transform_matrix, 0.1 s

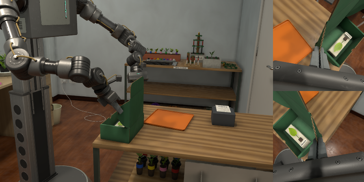R 608 -146 937, 29 53 -80, 88 -47 0, 2. L 569 149 936, 41 -44 -80, -73 -68 0, 2. Base. Camera 1174 -1114 1350, -43 86 -28, 89 45 2
right matrix: 0.380 0.880 0.285 0.608 0.705 -0.475 0.527 -0.146 0.599 0.001 -0.801 0.937; gripper: 0.002
left matrix: 0.542 -0.734 0.408 0.569 -0.588 -0.679 -0.440 0.149 0.600 -0.002 -0.800 0.936; gripper: 0.002
base: 0.000 0.000 0.000

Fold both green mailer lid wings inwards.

right matrix: 0.491 0.790 0.367 0.600 0.633 -0.613 0.473 -0.140 0.599 0.000 -0.801 0.937; gripper: 0.000
left matrix: 0.628 -0.619 0.472 0.563 -0.496 -0.786 -0.370 0.141 0.600 -0.001 -0.800 0.937; gripper: 0.000
